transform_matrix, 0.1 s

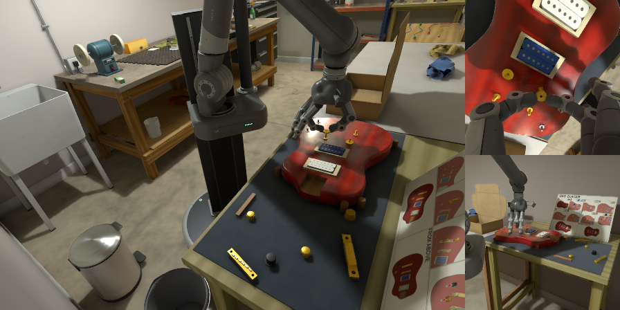R 358 295 941, -1 -3 -100, -37 -93 3, 14, tips 0 -21 159, 30 95 176, 0 15 160, -30 94 176. Base. Camera 995 -121 1386, -81 13 -58, 24 96 -11
matrix: 0.929 -0.370 -0.009 0.358 -0.370 -0.928 -0.034 0.295 0.004 0.035 -0.999 0.941; gripper: 0.014; thumb: 0.000 -0.021 0.159; index: 0.030 0.095 0.176; middle: 0.000 0.015 0.160; ring: -0.030 0.094 0.176
base: 0.000 0.000 0.000

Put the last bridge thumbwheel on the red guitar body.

matrix: 0.929 -0.370 -0.009 0.358 -0.370 -0.928 -0.034 0.295 0.004 0.035 -0.999 0.939; gripper: 0.000; thumb: 0.000 -0.017 0.156; middle: 0.000 0.010 0.157
